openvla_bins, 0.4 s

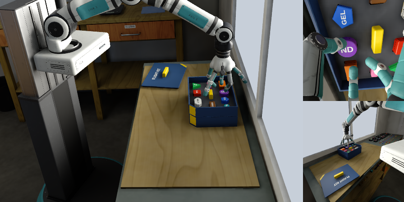R 311 -68 1589, 6 84 54, -44 -46 77, 47, tips 0 -32 146, 108 -35 133, 18 25 146, -19 25 146, -103 -33 137. Base. Camera 1708, -8 -85 -52

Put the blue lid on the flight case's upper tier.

105 117 133 127 123 125 76 128 128 128 129 128 127 128 128 128 128 128 128 124 126 125 128 128 128
